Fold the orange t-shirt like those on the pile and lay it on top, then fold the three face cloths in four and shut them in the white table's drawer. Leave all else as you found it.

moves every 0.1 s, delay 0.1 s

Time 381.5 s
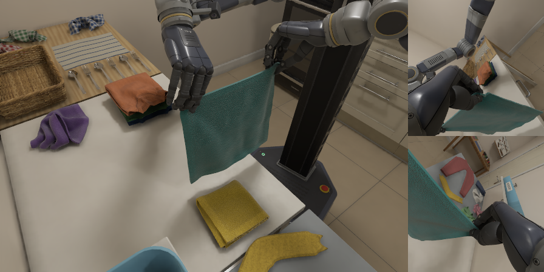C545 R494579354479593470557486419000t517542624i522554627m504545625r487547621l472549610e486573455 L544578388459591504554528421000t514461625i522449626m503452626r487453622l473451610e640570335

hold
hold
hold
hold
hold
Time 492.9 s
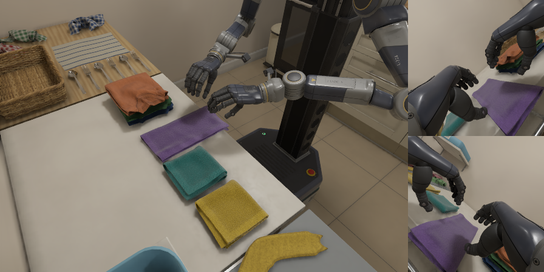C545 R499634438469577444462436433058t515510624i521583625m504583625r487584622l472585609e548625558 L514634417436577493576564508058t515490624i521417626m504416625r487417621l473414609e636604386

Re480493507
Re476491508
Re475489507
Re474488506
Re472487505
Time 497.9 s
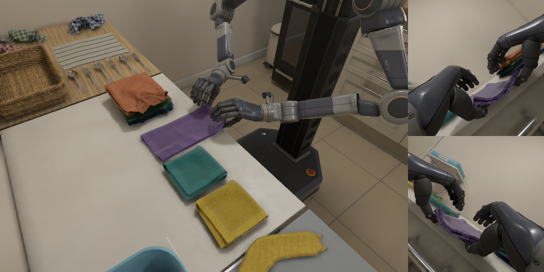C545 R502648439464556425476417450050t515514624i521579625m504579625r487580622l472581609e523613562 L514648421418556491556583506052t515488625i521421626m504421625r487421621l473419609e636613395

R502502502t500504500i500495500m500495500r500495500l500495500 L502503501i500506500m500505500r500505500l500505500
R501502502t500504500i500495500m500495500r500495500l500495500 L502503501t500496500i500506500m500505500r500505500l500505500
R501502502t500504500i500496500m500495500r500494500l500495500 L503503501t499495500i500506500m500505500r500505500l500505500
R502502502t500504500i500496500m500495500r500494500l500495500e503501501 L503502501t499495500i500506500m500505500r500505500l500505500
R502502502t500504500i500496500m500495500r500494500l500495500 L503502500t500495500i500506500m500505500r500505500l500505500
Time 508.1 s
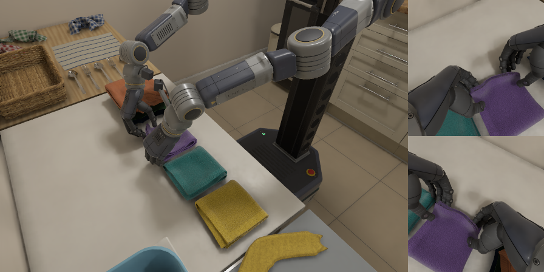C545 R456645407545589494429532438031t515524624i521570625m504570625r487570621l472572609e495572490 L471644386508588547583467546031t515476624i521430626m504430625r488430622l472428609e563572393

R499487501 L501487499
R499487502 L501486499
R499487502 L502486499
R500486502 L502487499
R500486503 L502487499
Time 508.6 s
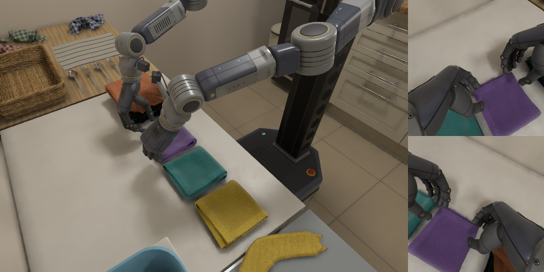C545 R455639407545589494429532438032t515523624i521570625m504571625r488571621l472573609e494569490 L470638385508588547583467546031t515476624i521430626m504430625r488430622l472428609e563569391

R501488503 L502488499
R502489503499499501500 L502489498499500501500
R504489504497499505500e490488518 L503491498498501501500e501492498
R507490507495499508500e485483528 L504492498497502502500
R512491510493498509500e485485533 L505492499496502502500
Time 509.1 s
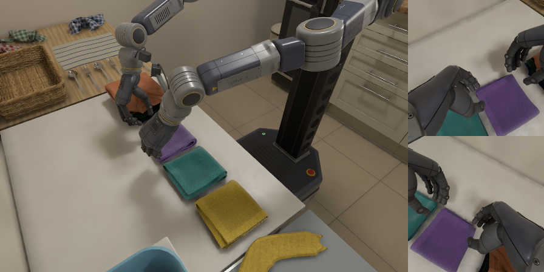C545 R455633408541591492428527436032t515523624i521570625m504571625r488571621l472573609e491564496 L471633383508589545583469546031t515476624i521430626m504430625r488430622l472428609e565565389

R517491512493497510500 L506492497496502502500
R522490513493497510500 L506492497496503502500
R526491515492497510500 L507493496495503503500
R530493516492497510500 L507494496495502503500
R532494517493498510500 L508495496496502502500
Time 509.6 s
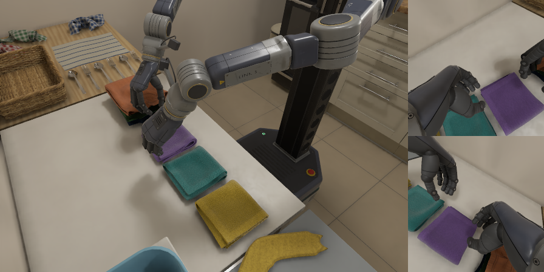C545 R464628415523595481428503430032t515523624i521570625m504571625r488571621l472573609e485552515 L473629381505593538587477544031t515476624i521430626m504430625r488430622l472428609e570561384

R531496516494498509500 L507496496496502502500
R529498515495497507500 L506496496496502502500
R526498514494497507500e494526528 L506497497497502502500
R527498514493498509500e495542532 L506498497496503502500
R529499515492498511500 L506498495495503502500
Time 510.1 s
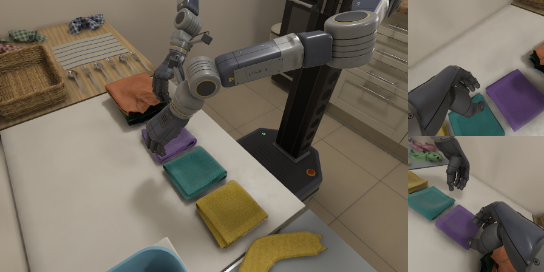C545 R479627423508595470433483428032t515523624i521570625m504571625r488571621l472573609e484547526 L476628378503595531589483542031t515476624i521430626m504430625r488430622l472428609e575558380

R531501515493500512500 L507498495495501502500e506494496
R532503514493503512500 L507498494494499503500
R534508513494505512500e510551507 L507499494494499502500
R535513514494505512500e512548501 L507500493495500502500
R536515513494504512500e514545497 L507499493495500502500
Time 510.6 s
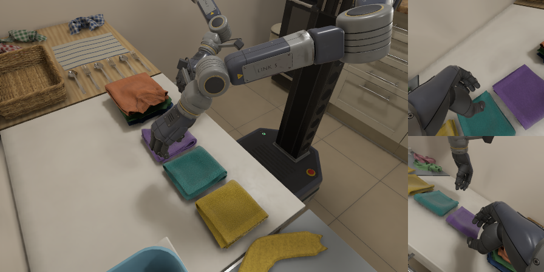C545 R496629430486590458436460435032t515523624i521570625m504571625r488571621l472573609e486574538 L479627374500598520590491542031t515476624i521430626m504430625r488430622l472428609e579554377

R535517513494504512500e517543494 L507499494494499502500
R533518512493504512500e518538490 L506499494494499502500
R531518511493504512500e518534488 L506499495495499502500
R527519508494505511500e519532485 L505499495495499502500
R523519506495505511500 L504499496495500502500
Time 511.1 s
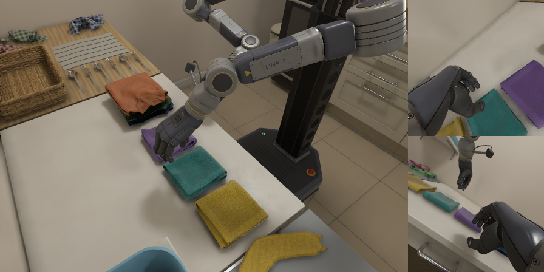C545 R513638436463578450442439446032t515523624i521570625m504571625r488571621l472573609e496597535 L482627370495599510590500544031t515476624i521430626m504430625r488430622l472428609e582550375

R518519505495504510500 L504500498495500501500
R515518503495504509500 L504500499496500501500
R513518502496504507500 L502499500497500501500
R512518501497504506500 L503500499498500501500
R510518500497504506500 L502500499498500501500
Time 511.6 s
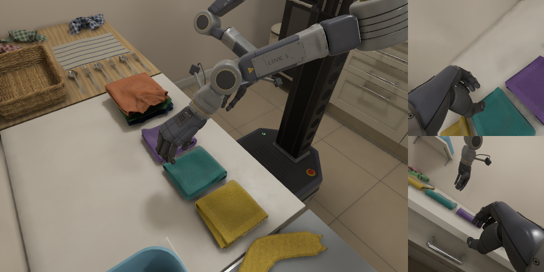C545 R521648438447566447450425457032t515523624i521570625m504571625r488571621l472573609e506611528 L483627368493600503590505544031t515476624i521430626m504430625r488430622l472428609e583547375

R510518499497504506500 L502500499498499501500
R509517498497504505500 L502500500498500501500
R509517498497504505500 L502500500498500500500
R508517498497504504500 L502500499498500500500
R507517498497503504500 L502500500498500501500
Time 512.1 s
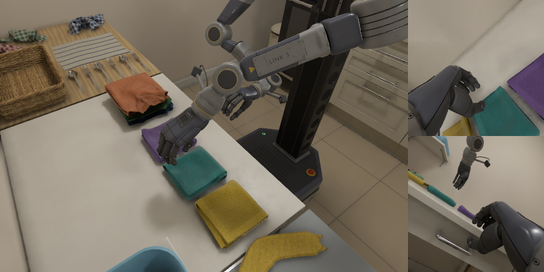C545 R526657437437558448455418464032t515523624i521570625m504571625r488571621l472573609e518620523 L484628367492600500589507544031t515476624i521430626m504430625r488430622l472428609e583545375

R506516497497503504500
R505514497498503504500 L501500501498500500500
R504513497498503503500
R503512497498502503500 L501500501499500501500
R503511497498502503500 L501500501499500501500
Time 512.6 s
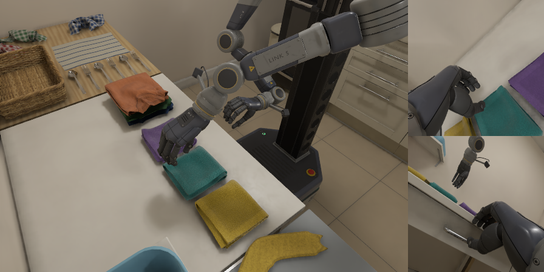C545 R528666435429550450459413472032t515523624i521570625m504571625r488571621l472573609e531626521 L484628367491600497589509544031t515476624i521430626m504430625r488430622l472428609e583545376

R503510498498502502500 L501500501
R502506500
R500501501500500501500
hold
hold
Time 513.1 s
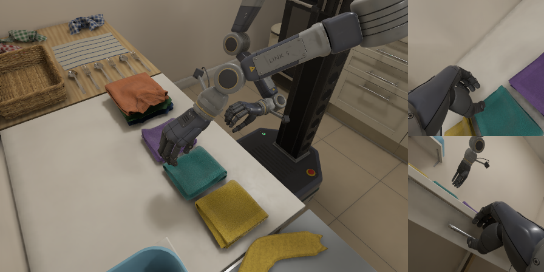C545 R529669434427547450461412474032t515523624i521570625m504571625r488571621l472573609e537628519 L485629367491599496589510544031t515476624i521430626m504430625r488430622l472428609e583545376

hold
hold
R500500500 L500500501
hold
hold
L500499502
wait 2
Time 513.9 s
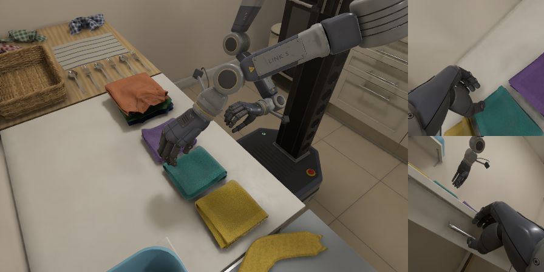C545 R529669434427547450461412474032t515523624i521570625m504571625r488571621l472573609e537628519 L484629367491599496589510544031t515476624i521430626m504430625r488430622l472428609e583545376

R497501499
R494503497
R492505495
R491506493
R488506492499500501500
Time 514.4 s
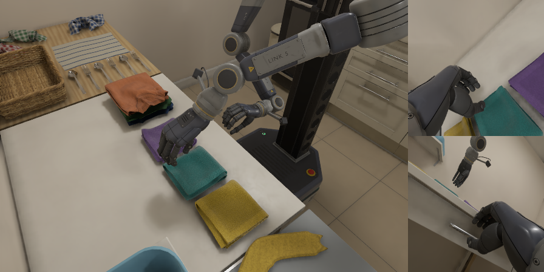C545 R526671432427547450461412474032t515523624i521570625m504571625r488571621l472573609e537628517 L484629367491599496589510544031t515476624i521430626m504430625r488430622l472428609e583545376

R487507492
R488507492499500501500
R488506492
R488506493
R489506493500500501500
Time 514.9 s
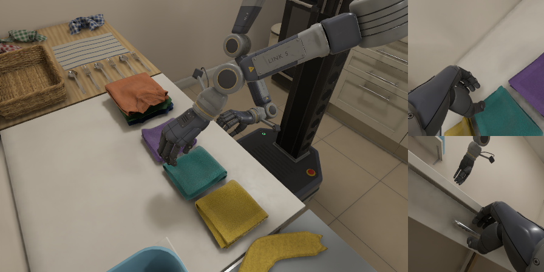C545 R520674428426545450463411475032t515523624i521570625m504571625r488571621l472573609e537627511 L484629367491599496589510544031t515476624i521430626m504430625r488430622l472428609e583545376

R492505495
R494503497
R497501498
R499500500
hold
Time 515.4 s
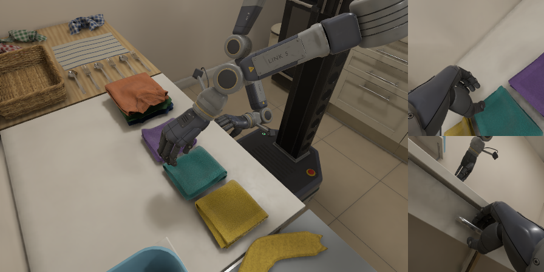C545 R515677424426544450464410475032t515523624i521570625m504571625r488571621l472573609e538626507 L484629367491599496589510544031t515476624i521430626m504430625r488430622l472428609e583545376

hold
Rt500504500i500497500m500496500r500497500l500495500
Ri500496500m500495500r500496500
Rt500504500i500496500m500495500l500495500
Rt500504500i500496500m500495500r500496500l500495500
Ri500496500m500495500r500496500l500495500
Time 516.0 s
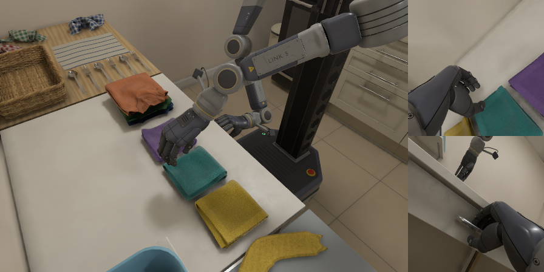C545 R515677424426544450464410475024t515527624i521567625m504566625r488567621l472568609e537626507 L484629367491599496589510544031t515476624i521430626m504430625r488430622l472428609e583545376

Rt500503500i500496500m500495500r500496500l500495500
Rt500503500i500496500m500495500r500496500l501495500
Rt500504500i500496500m500495500r500496500l501495500
Rt500504500i500496500m500495500r500496500l500496500
Rt500504500i500496500m500494500r500496500l500496500
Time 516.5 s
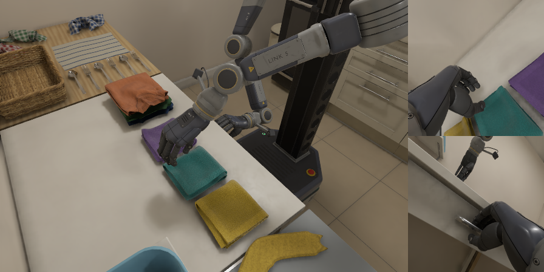C545 R515677424426544450464410475013t515532624i521561625m504559626r488561621l473561609e537626507 L484629367491599496589510544031t515476624i521430626m504430625r488430622l472428609e583545376

Rt500504500i500495500m500494500r500496500l500496500
Rt500504500i500495500m500495500r500496500l500501500
Rt500504500i500495500r500496500
Rt500504500i500495500r500496500
R500500501499500500500t499504500i500496500r500496500
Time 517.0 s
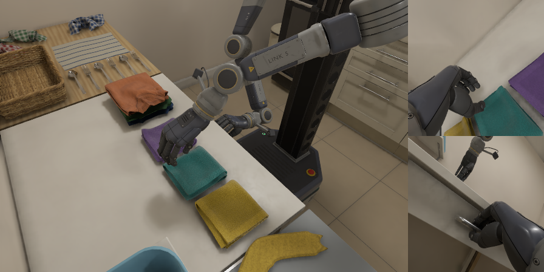C545 R515677424426544450464410475000t516538624i521554625m504551626r488556621l472559609e537626507 L484629367491599496589510544031t515476624i521430626m504430625r488430622l472428609e583545376

Rt499504500i500499500r500501500
Rt500508497i500494497m500497498r500499499
R501499501t503524489i499485493m500493496r500497499l500499500
Rt506537478i498477489m501489494r500495498l500498500
Rt506539475i497477488m501489494r501494497
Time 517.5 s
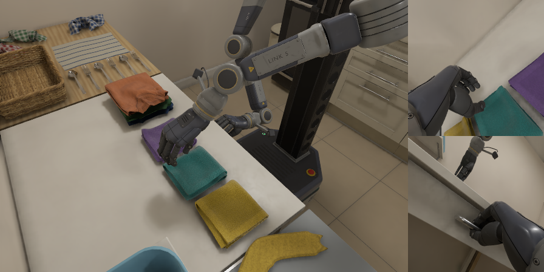C545 R515677424426544450464410475000t515542624i521552625m504549624r488554621l472560609e538626507 L484629367491599496589510544031t515476624i521430626m504430625r488430622l472428609e583545376

Ri497477488r501494498l501497499
Ri497476487r501495498l501496499
Rt506537477r500496498
Rr500496498
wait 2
R504498502
R506498504
R508498506
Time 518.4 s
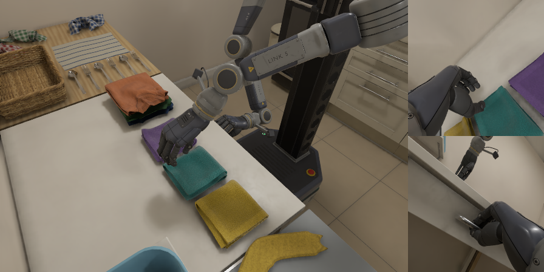C545 R515678424425544450464410475000t516543623i522551625m506546624r487552621l472559609e538626507 L484629367491599496589510544031t515476624i521430626m504430625r488430622l472428609e583545376

R510497507500500499500t505537477r501495498
R511497508
R512498508
R512498508
R512497508l501496499
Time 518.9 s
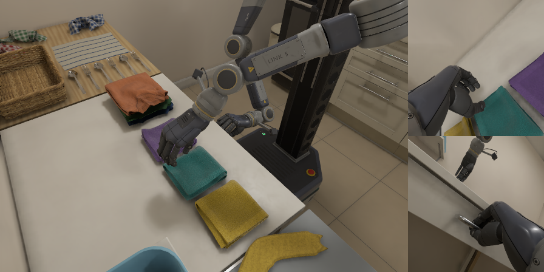C545 R518678426426545450463411474000t516543623i522551625m506546624r488551621l472559609e538627509 L484629367491599496589510544031t515476624i521430626m504430625r488430622l472428609e583545376

R512497508
R511498507500500499500
R510498506
R509497506t505536477
L501499501
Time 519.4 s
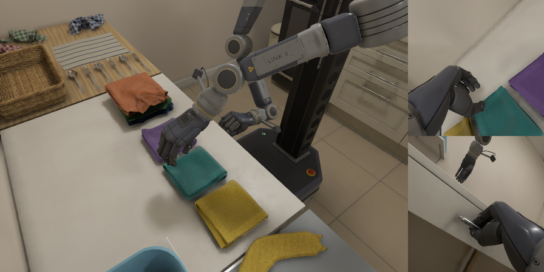C545 R522678429426546450463411474000t516543623i522551625m506546624r488551621l472559609e539628512 L484629367491599496589510544031t515476624i521430626m504430625r488430622l472428609e583545376

hold
hold
B499500500
B491500500
B477500500
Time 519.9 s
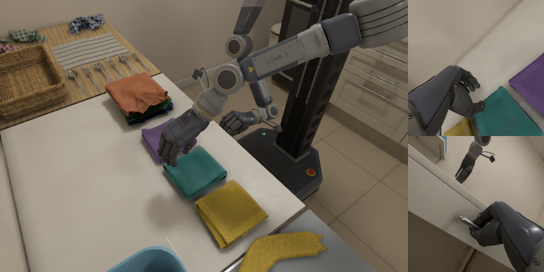C545 R523678430426546450462411474000t516543623i522551625m506546624r488551621l472559609e539628512 L484629367491599496589510544031t515476624i521430626m504430625r488430622l472428609e583545376

Rt505536478 B462500499
B451501499
B446501500
B449500500
B457500500
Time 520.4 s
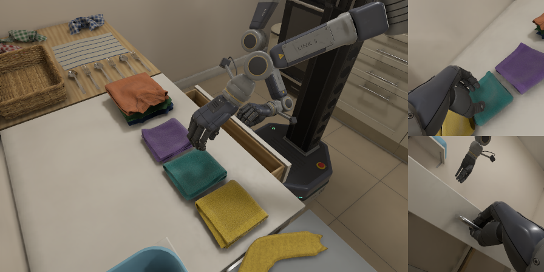C545 R543678444426546451463411474000t516543623i522551625m506546623r488551621l472559609e557628524 L505628381490599496589511544031t515476624i521430626m504430625r488430622l472428609e601544387

Rl502496499 B469500499
B485500499
hold
Rl501496499
Ri497477488
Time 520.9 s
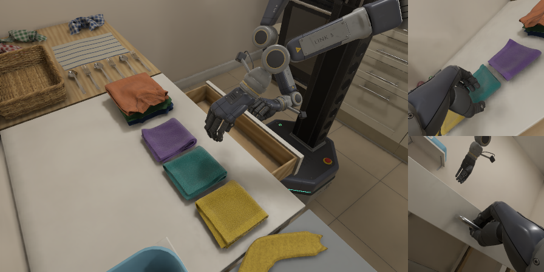C545 R552678450426546450463411474000t516543623i522551625m506546623r488550621l473558609e569628532 L513629387491599496589510544031t515476624i521430626m504430625r488430622l472428609e612545396

hold
Rt506537476r500499500
Rt506538476
hold
hold
R503499503500500500500t505535478i497479489r500499500l500497499
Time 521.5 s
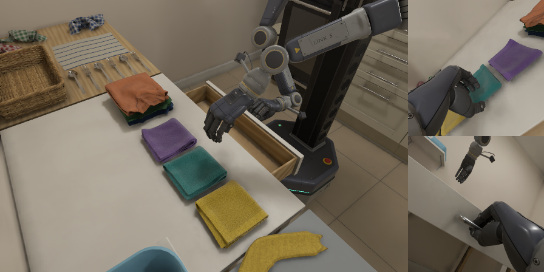C545 R552678450426546450463411474000t516543623i521550625m506545623r488548620l473558609e568628532 L513629387491599496589510543031t515476624i521430626m504430625r488430622l472428609e612545395

R505499504t505531483i498482491m499495497r500500501
R507499506t504528485i498483492
R509499507t503525487i498485493m499496498
R509499507500501499500t504524488r500498499
R509498508t504522490i499485494m501497499
